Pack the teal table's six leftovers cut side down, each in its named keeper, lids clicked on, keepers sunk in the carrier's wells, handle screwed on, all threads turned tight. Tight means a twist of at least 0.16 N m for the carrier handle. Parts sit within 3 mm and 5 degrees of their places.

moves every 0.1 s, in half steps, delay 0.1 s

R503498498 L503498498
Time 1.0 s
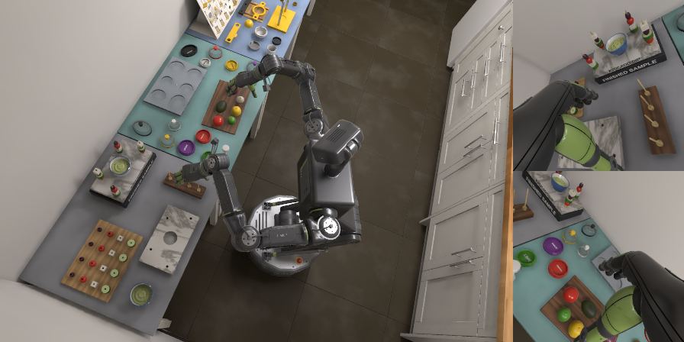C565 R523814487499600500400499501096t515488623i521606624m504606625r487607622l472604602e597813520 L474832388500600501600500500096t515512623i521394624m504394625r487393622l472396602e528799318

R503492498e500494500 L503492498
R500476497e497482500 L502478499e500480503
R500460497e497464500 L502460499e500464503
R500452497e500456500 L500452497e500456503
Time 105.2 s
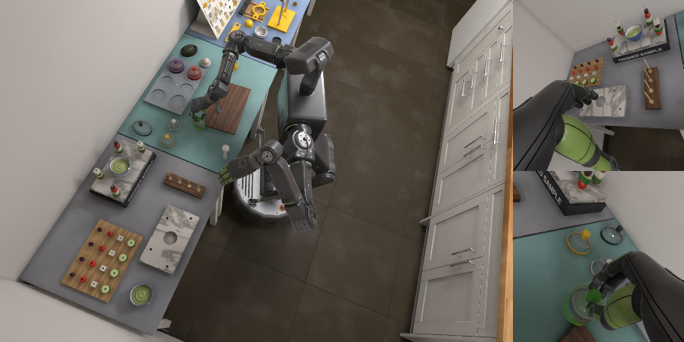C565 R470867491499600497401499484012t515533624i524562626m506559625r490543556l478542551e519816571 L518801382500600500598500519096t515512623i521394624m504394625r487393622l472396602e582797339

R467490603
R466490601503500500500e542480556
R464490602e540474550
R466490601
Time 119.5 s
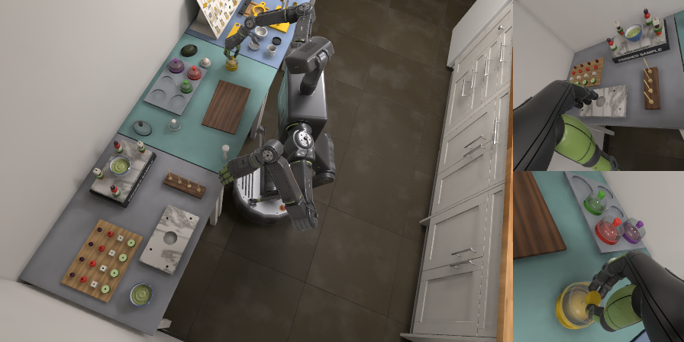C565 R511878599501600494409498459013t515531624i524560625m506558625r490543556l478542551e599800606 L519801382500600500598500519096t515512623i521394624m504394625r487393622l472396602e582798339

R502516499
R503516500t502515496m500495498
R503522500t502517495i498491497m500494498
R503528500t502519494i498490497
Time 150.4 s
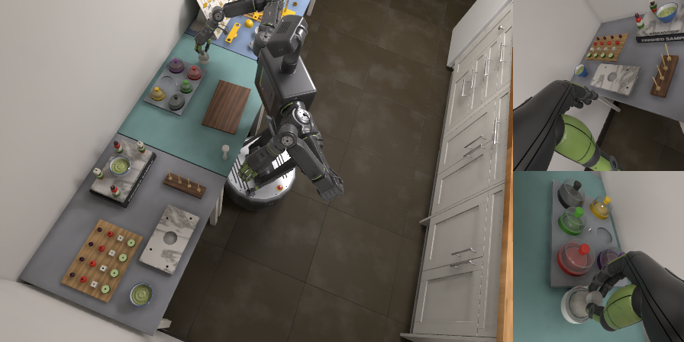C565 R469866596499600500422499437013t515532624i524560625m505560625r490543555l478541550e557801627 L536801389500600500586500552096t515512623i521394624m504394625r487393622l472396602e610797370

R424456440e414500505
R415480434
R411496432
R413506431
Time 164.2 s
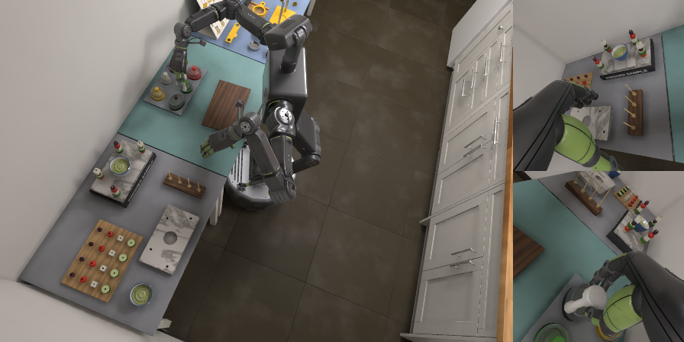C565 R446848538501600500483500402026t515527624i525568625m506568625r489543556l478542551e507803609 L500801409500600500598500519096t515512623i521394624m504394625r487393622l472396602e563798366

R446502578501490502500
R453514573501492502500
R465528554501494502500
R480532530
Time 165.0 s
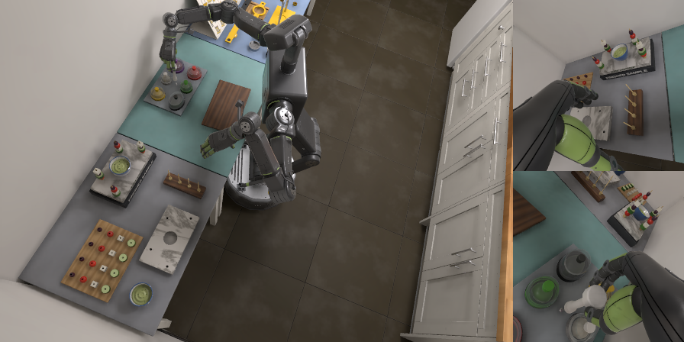C565 R435854554500600500490500401026t515527624i525568625m506568625r489543556l478542551e504807605 L500801409500600500598500519096t515512623i521394624m504394625r487393622l472396602e563798366

R504506502
R504514502502500499500
R504524502
R503528500
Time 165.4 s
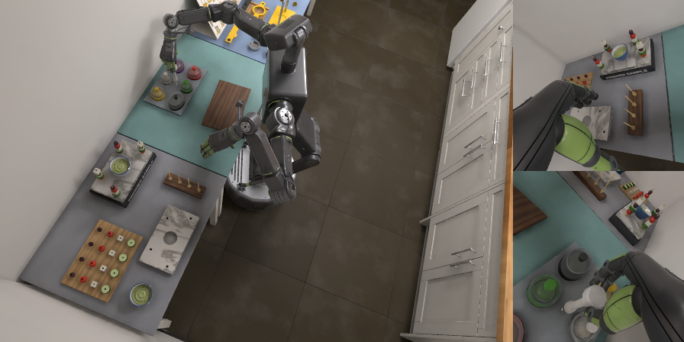C565 R435857554501600500490500401026t515527624i525568625m506568625r489543556l478542551e504808605 L500801409500600500598500519096t515512623i521394624m504394625r487393622l472396602e563798366

R503524500
R503518500
R503510500e500496500
R501506502e499496498
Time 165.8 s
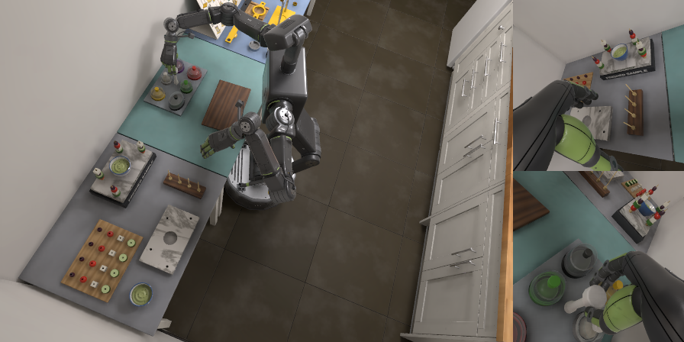C565 R435862554501600500490500401026t515527624i525568625m506568625r489543556l478542551e504810605 L500801409500600500598500519096t515512623i521394624m504394625r487393622l472396602e563798366

R501504502
R503508500
R503508500
R501506502
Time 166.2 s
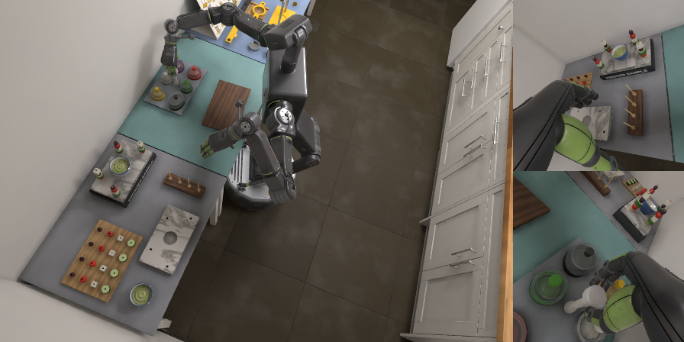C565 R435864554501600500490500401026t515527624i525568625m506568625r489543556l478542551e504811605 L500801409500600500598500519096t515512623i521394624m504394625r487393622l472396602e563798366

hold
hold
hold
R501500502501510502500t502531488i496482494m500484493
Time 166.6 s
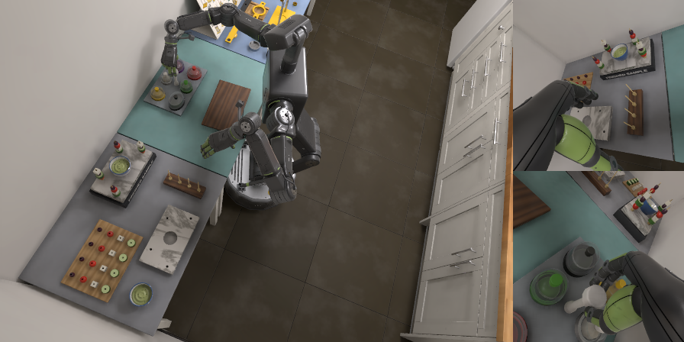C565 R435864554501600500490500401026t516527624i525568625m506568625r489543556l478542551e504811604 L500801408500600500598500519096t515512623i521394624m504394625r487393622l472396602e563798366

R501500502500524503500
R502500503500550503500t502530489i497483494m499485494e531488537
R502500503501574502500
R502502503500580500500e533468537
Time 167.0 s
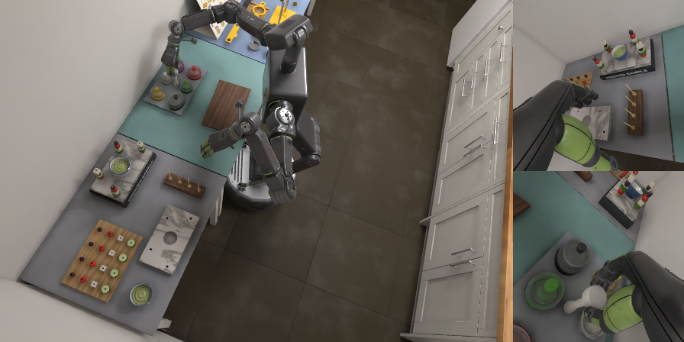C565 R436864554500600501457501410026t515526624i524568625m506568625r489543556l478542551e510808611 L500801409500600500598500519096t515512623i521394624m504394625r487393622l472396602e563798366

R502502503498574501500t502529490m500486495
R502502503500568500500
R504502502500566500500
R504502502500568500500e501478502
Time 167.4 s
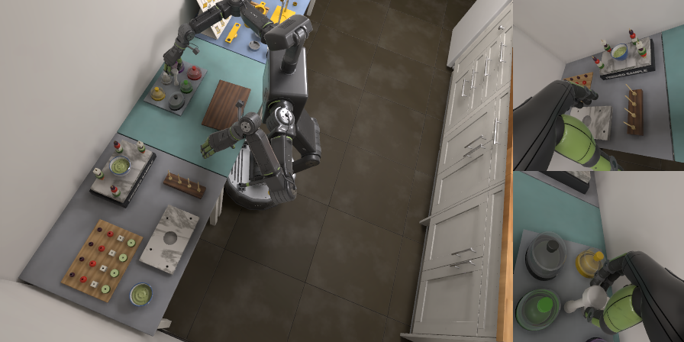C565 R436864554500600501418500443026t514526624i524568625m507568625r489543556l478542551e513802615 L500801408500600500598500519096t515512623i521394624m504394625r487393622l472396602e563798366

R504502502499570498500i497484495
R504504502502570499500
R504504502502580499500
R504504505502594499500e462506463
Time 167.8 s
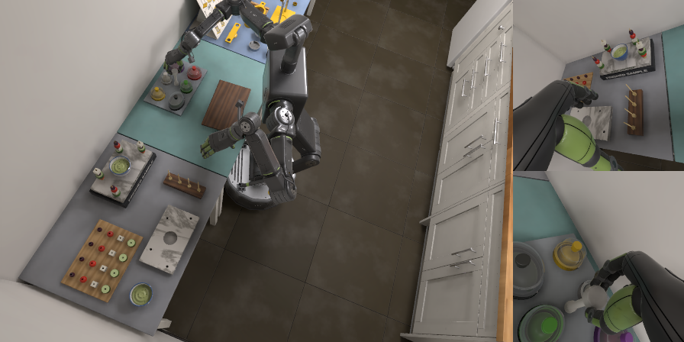C565 R435864554500600501400500494027t514526624i524568625m507568625r489543556l478542551e510801613 L500801408500600500598500519096t515512623i521394624m504394625r487393622l472396602e563797366

R504504505502604499500
R504504505502610499500e442504433
R502504506502614499500
R502504506503614498500
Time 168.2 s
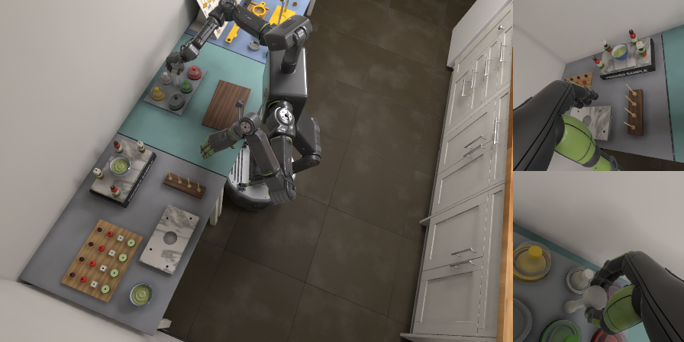C565 R435864553499600499426500567027t514526624i523567625m507568625r489543556l478542551e499803599 L500801408500600500598500519096t515512623i521394624m504394625r487393622l472396602e562798366

R502504506503614498500
R502504506502614499500e456504408
R502504506502614499500e462474406 Le507496500
R502504506503614498500t505530490i498486496e465464404
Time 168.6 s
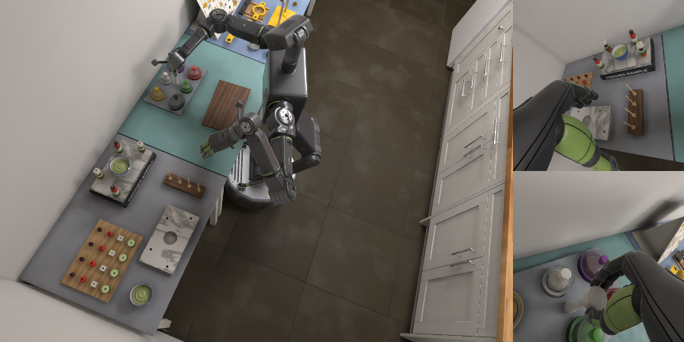C565 R435864553499600500500500600027t513525624i523567625m507568625r489543556l478542551e490802581 L500801408500600500598500519096t515512623i521394624m504394625r487393622l472396602e563797366

R504502505502586499500e477482430
R504502505502540499500t507530490
hold
R504502505499502498500
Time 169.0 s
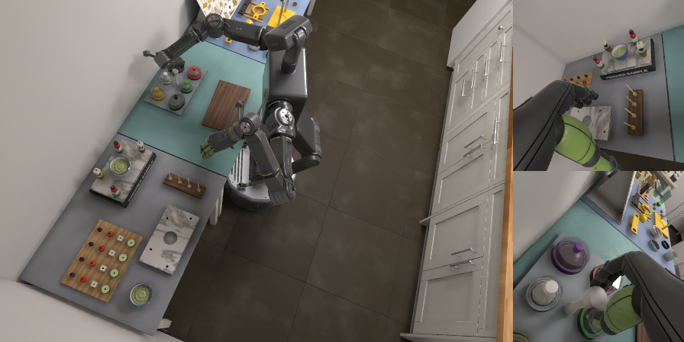C565 R436864553499600501537500593027t513525624i523567625m506568625r489543556l478542551e487800572 L500801408500600500598500519096t515512623i521394624m504394625r487393622l472396602e562797366

Rt507529490i498487496m499487495
Rt503514497i499494499m500494498
R504502502502498499500t499500500i500501500m501500500
R506500501502492499500t499498500i500502500m501502500
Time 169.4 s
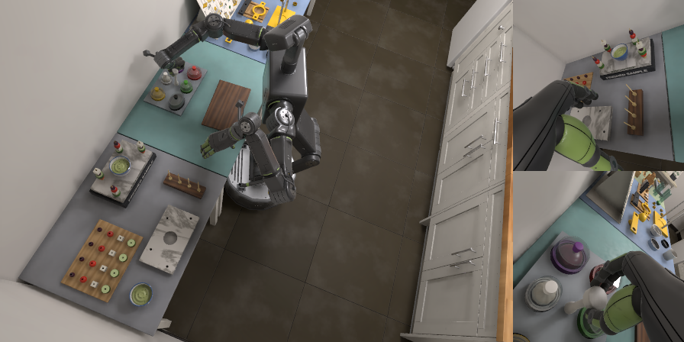C565 R436864553499600501537500593028t513524624i523568625m506568625r489543556l478542551e487800572 L500801408500600500598500519096t515512623i521394624m504394625r487393622l472396602e563798366

R504500502499484498500t499496500i500504500m500504500
R504500502499456498500t500495500i500505500m500506500r500498502l500499502
R504500502499420498500t501496500r500499504l500499503e516472551
R506498501499398498500t502499500i500502500m500502500r500498507l501498506
